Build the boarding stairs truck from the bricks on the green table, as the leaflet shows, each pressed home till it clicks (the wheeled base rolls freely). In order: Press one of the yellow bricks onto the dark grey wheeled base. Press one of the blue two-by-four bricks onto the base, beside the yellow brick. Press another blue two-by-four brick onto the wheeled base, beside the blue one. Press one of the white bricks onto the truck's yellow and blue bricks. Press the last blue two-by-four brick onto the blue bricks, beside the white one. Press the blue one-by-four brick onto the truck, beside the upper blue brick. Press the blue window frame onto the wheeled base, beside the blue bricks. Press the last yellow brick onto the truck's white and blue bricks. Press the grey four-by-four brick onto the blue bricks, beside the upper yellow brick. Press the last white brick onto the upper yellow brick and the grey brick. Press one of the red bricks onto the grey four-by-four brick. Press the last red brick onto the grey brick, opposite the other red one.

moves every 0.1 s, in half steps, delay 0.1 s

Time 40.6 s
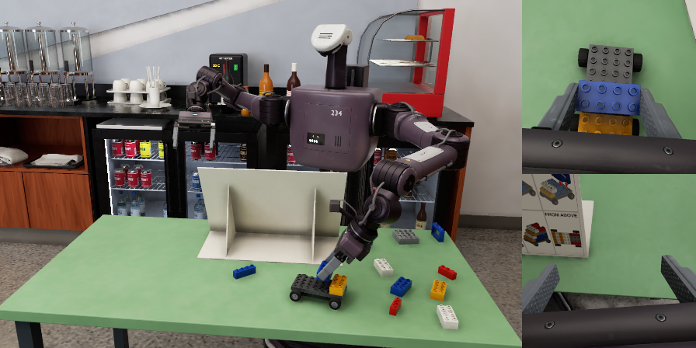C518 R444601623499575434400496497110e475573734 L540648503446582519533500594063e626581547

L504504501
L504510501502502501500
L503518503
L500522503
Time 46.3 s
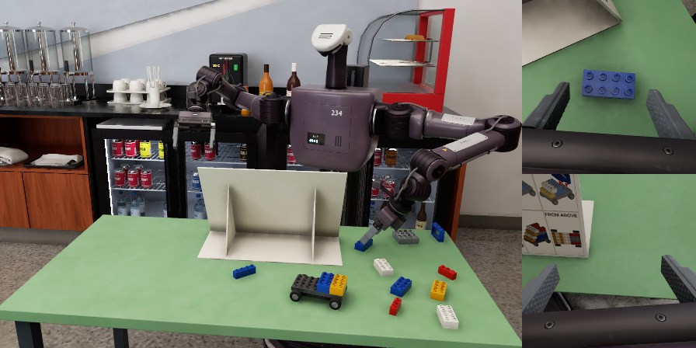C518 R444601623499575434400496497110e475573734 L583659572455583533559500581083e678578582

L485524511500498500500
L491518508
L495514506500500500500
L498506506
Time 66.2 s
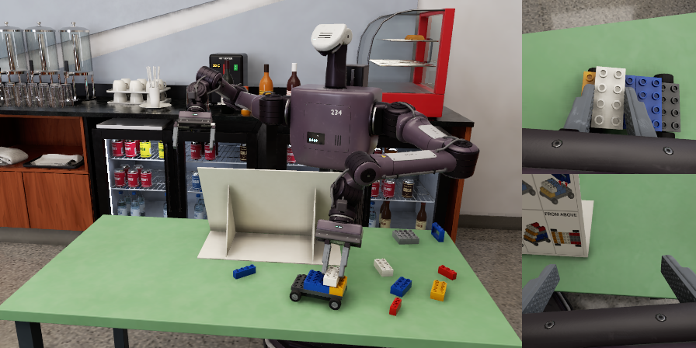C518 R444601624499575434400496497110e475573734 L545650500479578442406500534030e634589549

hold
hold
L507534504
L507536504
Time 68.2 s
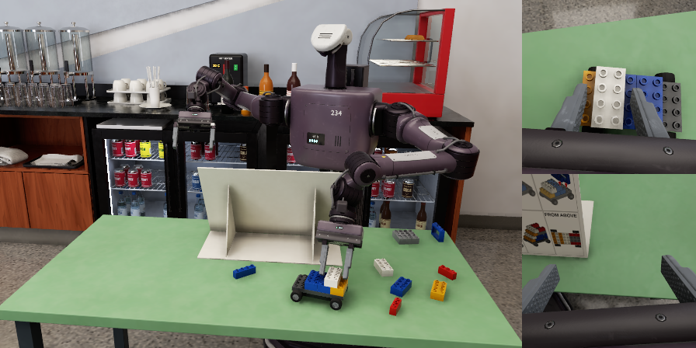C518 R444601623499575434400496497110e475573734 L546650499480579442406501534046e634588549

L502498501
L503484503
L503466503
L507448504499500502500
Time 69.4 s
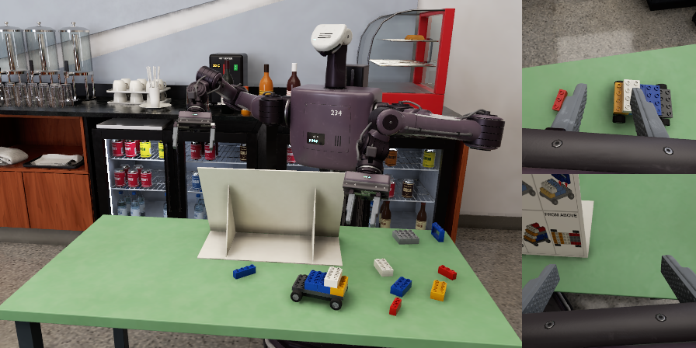C518 R444601624499575434400496497110e475573734 L565618507475568431406500535046e656571559

L543536514495500503500e552524535
L528532510496500502500e533520529
L518520507e523514516
L511510506e512506507
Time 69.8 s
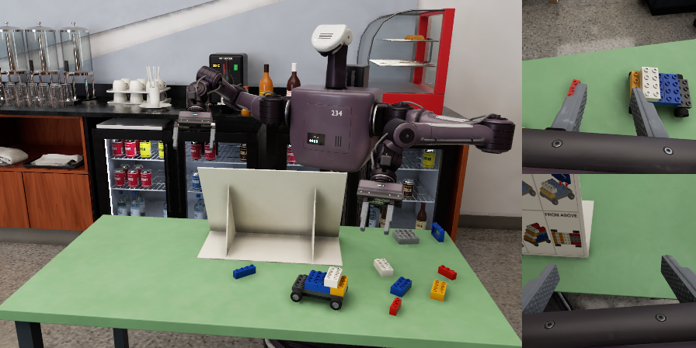C518 R444601623499575434400496497110e475573734 L571624509474566429406500535046e664574564

hold
hold
hold
R502496501
R502490501 L502492501
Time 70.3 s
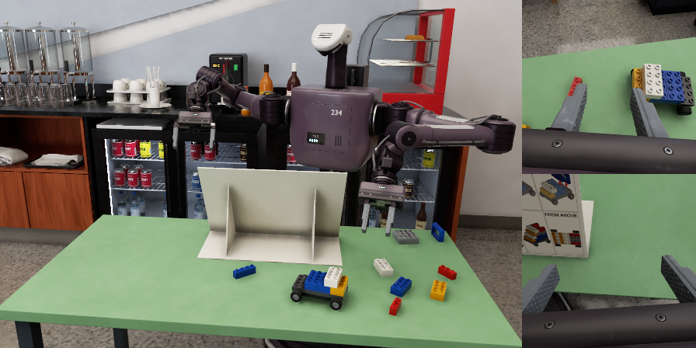C518 R444601623499575434400496497110e475573734 L572625510474566429406500535046e665575566

R502482501e498484499 L502482501e498482499
R502474501e498472499 L500472500e498470499
R502466501e498464499 L500464500e498464499
R502460501e498460499 L502460501e498462499
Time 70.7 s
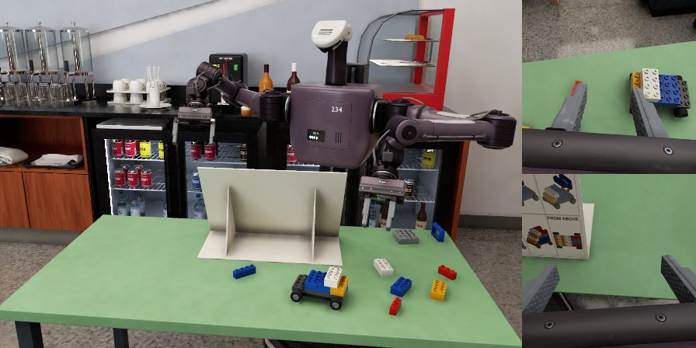C518 R444595623499575434400496497110e475568734 L572620509474566429406500535046e665570566

R503452503e495460496 L502452501e498462499
R502448501e494458498 L500450503e498458499
R502452501e497456497 L500454503e498456499
R502456501e498454499 L502456501e498456499
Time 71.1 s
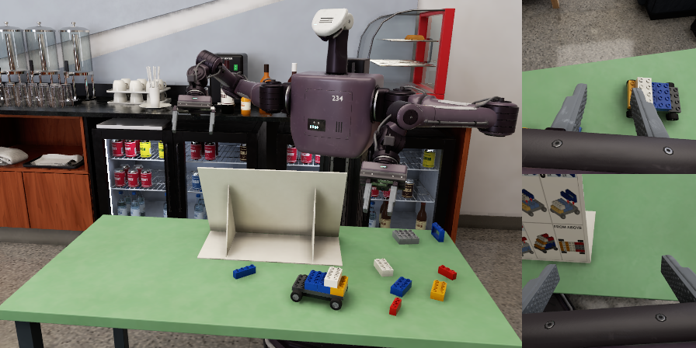C518 R444585623499575434400496497110e474559734 L572609509474566429406500535046e665561566

R502458501e498456499 L502456501e498458499
R502458501e498458499 L503456503e500458500
R502460501e498460499 L502460501e500460500
R502458504e498458499 L502460501e498460499
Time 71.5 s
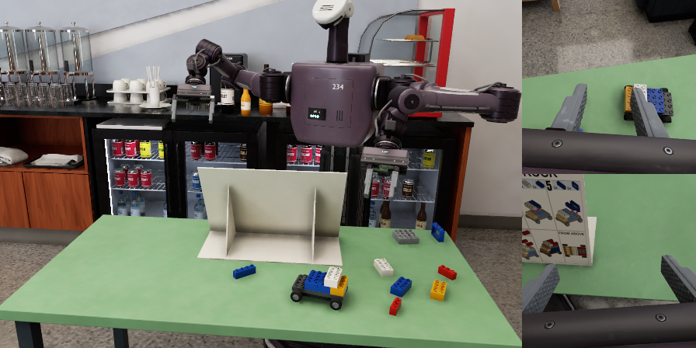C518 R444576623499575434400496497110e474549734 L572600509474566429406500535046e665551566

R502454501e498456499 L502456501e500454500
R502458501e498456499 L502458501e500456500
R502458501e498456499 L502458501e498458499
R502458501e498460499 L502458501e498462499
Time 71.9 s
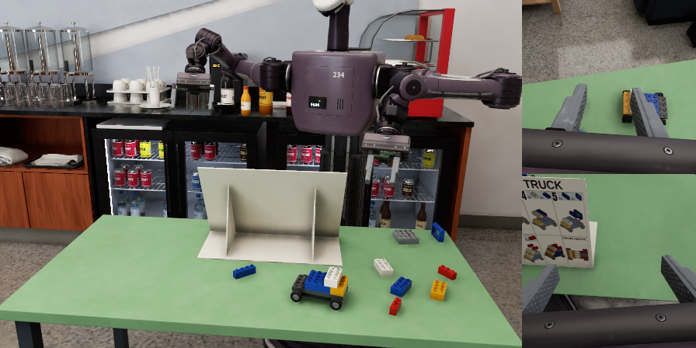C518 R444566623499575434400496497110e474540734 L572591509474566429406500535046e665542566

R503464503e498466499 L502462501e498466499
R503464503e498466499 L502464501e500466500
R502460501e498458499 L502460501e500460500
R502454501e497454497 L503454503e498454499
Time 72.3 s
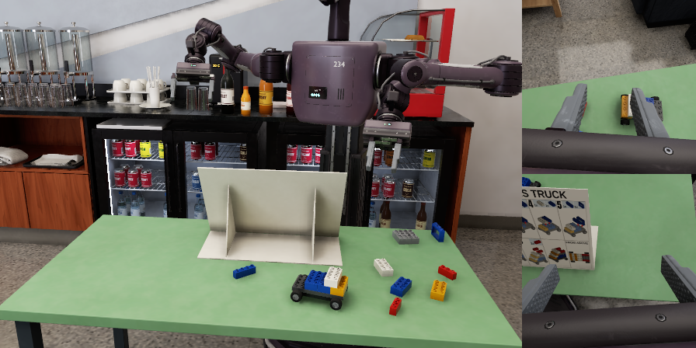C518 R444558623499575434400496497110e474532734 L572582509474566429406500535046e665533566

R502460501e497460497 L503460503e498462499
R502468501e498468499 L502468501e501468498
R502464501e498466499 L502466501e501466498
R503460503e498462499 L502460501e498464499
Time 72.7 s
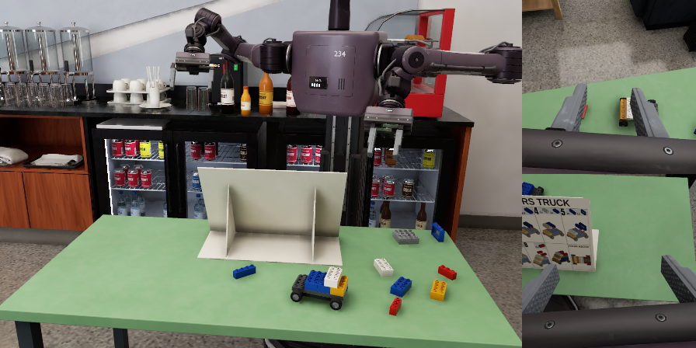C518 R444551623499575434400496497110e474525734 L572575509474566429406500535046e665527566

R503458503e498460499 L502458501e498460499
R502460501e497460497 L502460501e498462499
R502462501e497462497 L502462501e498462499
R502466501e498464499 L502466501e498466499
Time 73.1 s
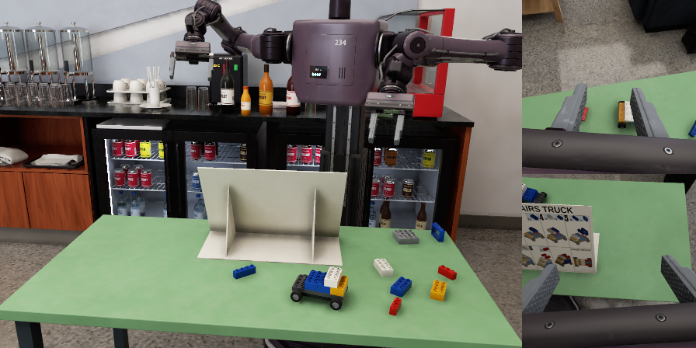C518 R444542623499575434400496497110e474517734 L572567509474566429406500535046e665519566

R502466501e498466499 L502464501e501466498
R503464503e498464499 L503464503e500464500
R503464503e500460500 L503466503e500462500
R502472504e500464500 L502472501e500466500
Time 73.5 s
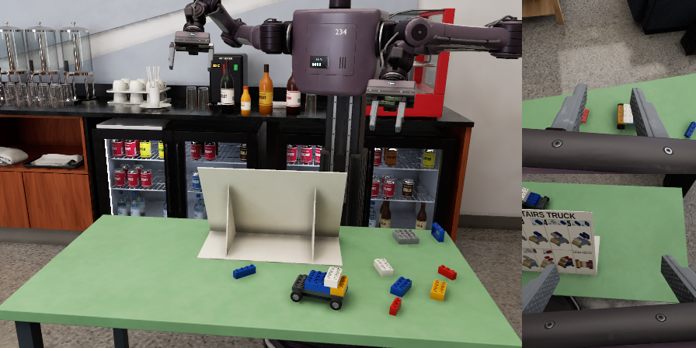C518 R444534623499575434400496497110e475507734 L572558509474566429406500535046e665509566

R502482501e498476499 L502480501e500478500
R502490501e498488499 Le500490500
hold
R502498501 L502496501
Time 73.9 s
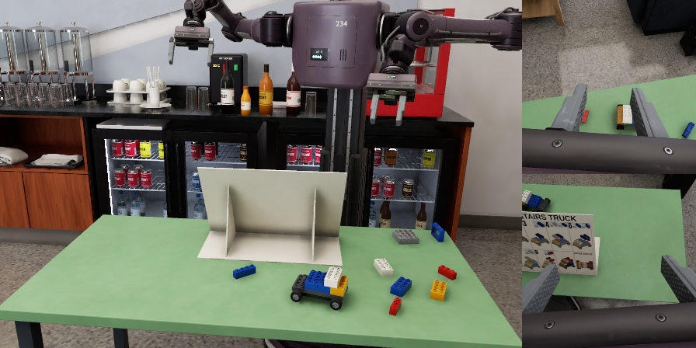C518 R444532623499575434400496497110e475504734 L572556509474566429406500535046e665506566

hold
hold
hold
B502497500
B507489500
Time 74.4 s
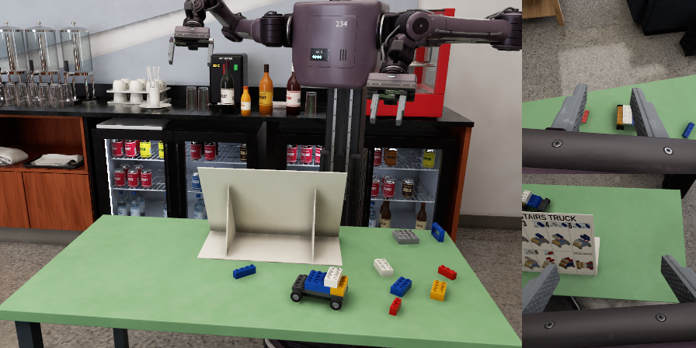C518 R444532623499575434400496497110e475504734 L572556509474566429406500535046e665506566

B514479500
B520470500
B526462499
B530455499
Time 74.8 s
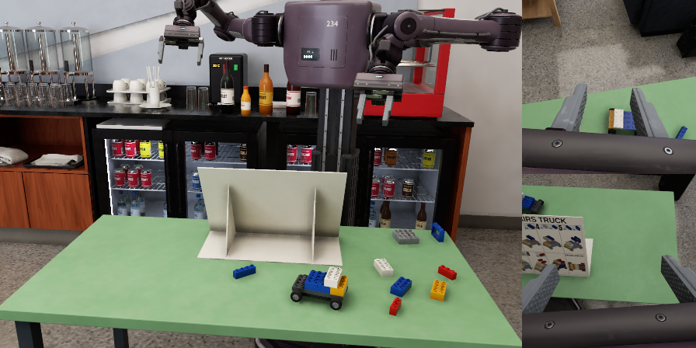C518 R430532621499575434400496497110e460504732 L558556507474566429406500535046e650506563

B534450499
B535448500
B536447500
B536447500
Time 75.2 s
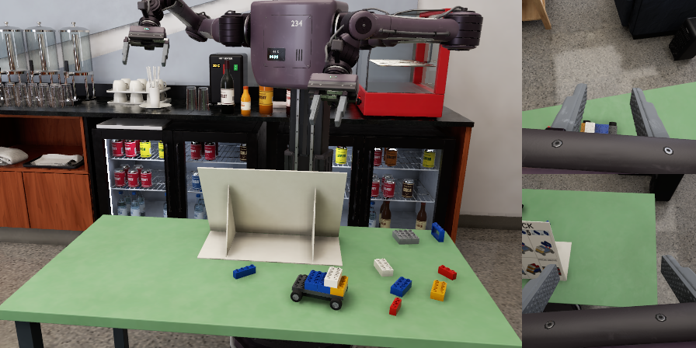C518 R402532617499575434400496497110e433504728 L529556503474566429406500535046e623506559

B535449499
B532453499
B527459499
B522466500
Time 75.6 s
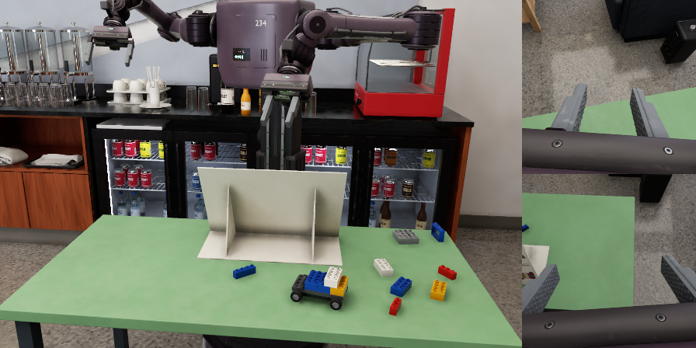C518 R376532614499575434400496497110e408504725 L503556499474566429406500535046e598506556

B517475500
B511484500
B505493500
hold
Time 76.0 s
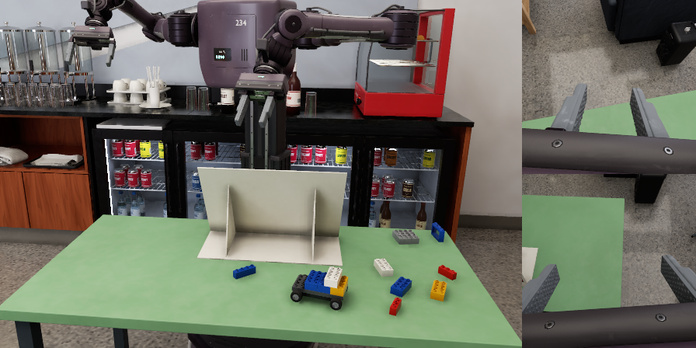C518 R367532613499575434400496497110e399504724 L494556498474566429406500535046e589506555

hold
hold
hold
hold
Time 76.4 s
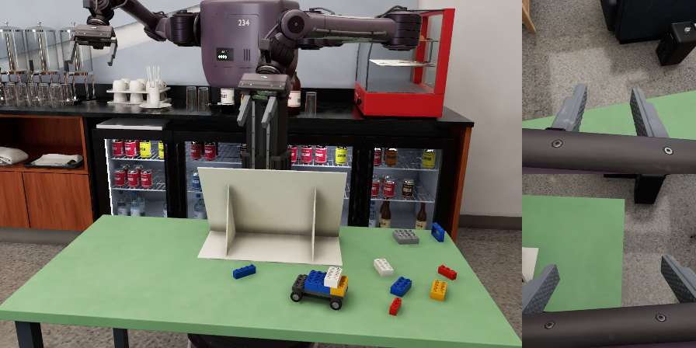C518 R368532613498575434400496498110e399504723 L496556498474566429406500535046e589506554

L511506493500500500537
L528514484500498500500
L547524474502490501500
L562534466503484500500
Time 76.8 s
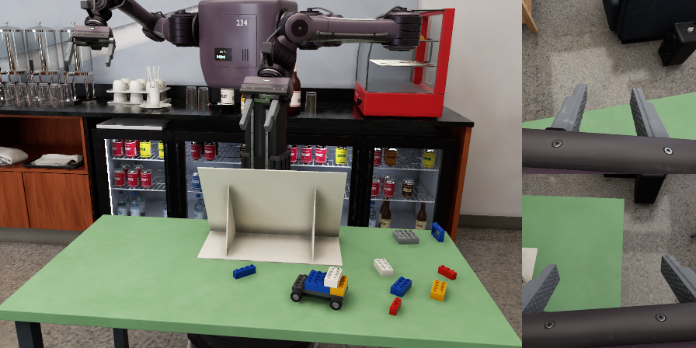C518 R367532613499575434400496497110e399504723 L499558495475566429406500533046e591506556

L575548456504478498500
L585558453506470499500
L592564457506466499500
L597570463506466499500
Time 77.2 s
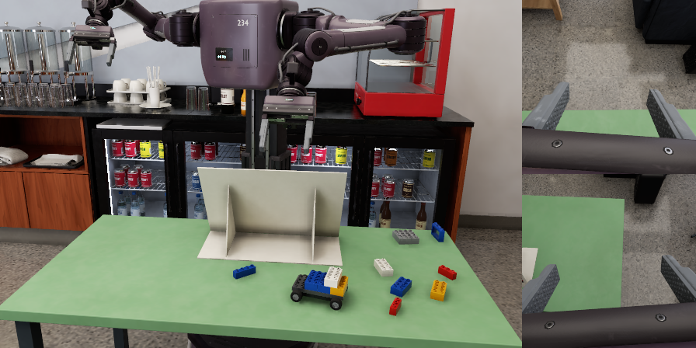C518 R368532612499575434400496497110e399504723 L518572485492569428401500511083e595509561

L598576475506466499500
L598578488506466499500
L594584502507466501500
L589586514507464501500
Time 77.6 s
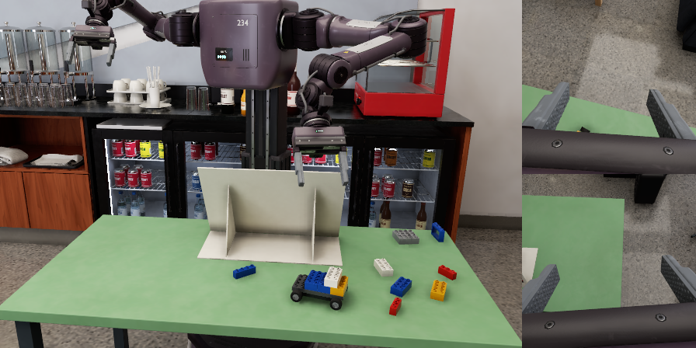C518 R368532613499575434400496497110e399504723 L539589481510573432401500486083e597511564

L586588524507464501500
L580588535506466502500
L577588545506466502500
L573588552506466502500e494512492
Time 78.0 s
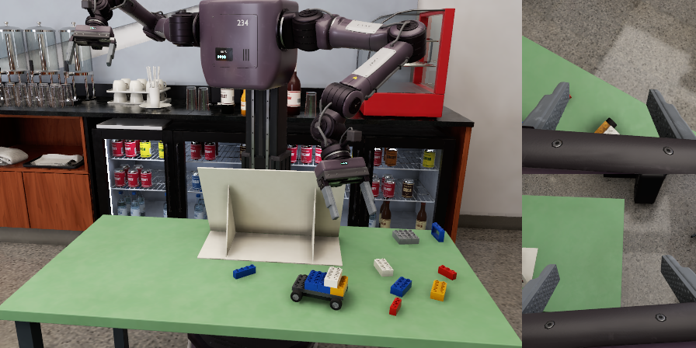C518 R368532612499575434400496497110e399504723 L558609488526576441409500460083e597513564

L570588560506466502500e490514490
L566586562506466502500e489518488
L563588565505466504500
L560586565505466504500
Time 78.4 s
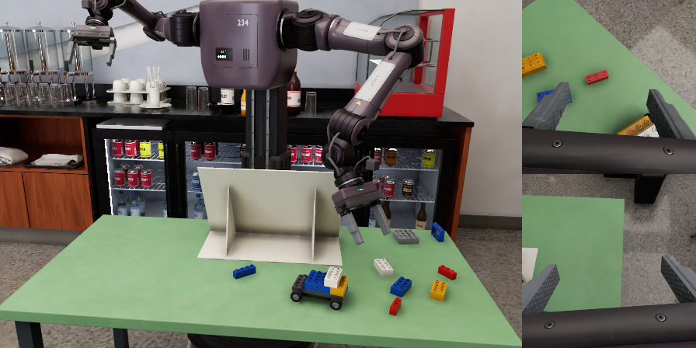C518 R368532613499575434400496497110e399504723 L572629502538579452422500437083e595517562

L554580563505470504500
L549572553505472504500
L541562541503480503500
L533552529503488503500
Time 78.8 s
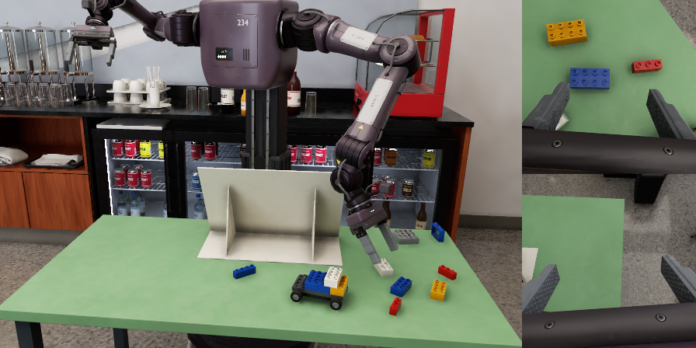C518 R368532613499575434400496497110e399504723 L583645513545581463436500423083e591524560

L524540517502494501500
L516528508
L509512502500500500500
hold
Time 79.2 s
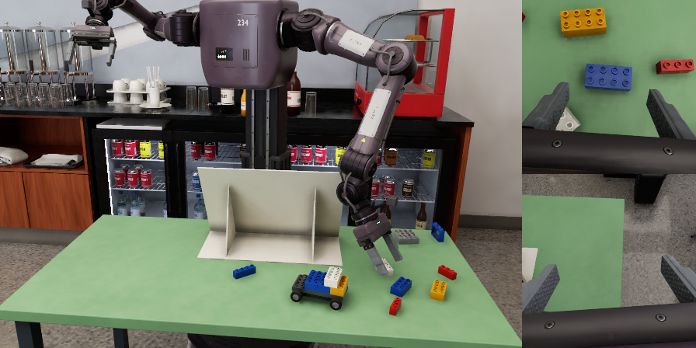C518 R368532612499575434400496497110e399504723 L587652515545582465439500421083e590527560

L500498500
hold
L502500501
L508510496
L515524491
L519532487
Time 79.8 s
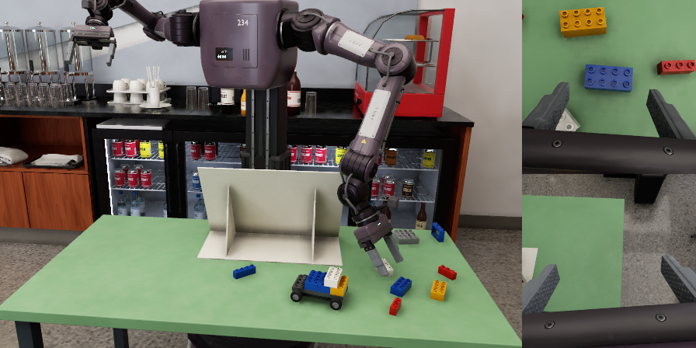C518 R368532613499575434400496497110e399504723 L588654515545582465439500421083e589529559

L519534487500498500500
L517530488
L513524490e479518491
L511518493
